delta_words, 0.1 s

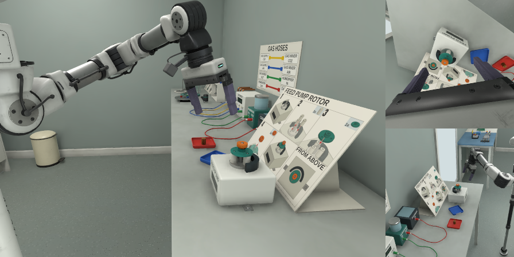R 57 134 568, 30 95 4, -68 18 72, 110. Camera 382, 0 31 95, 100 -1 0

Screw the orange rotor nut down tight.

done
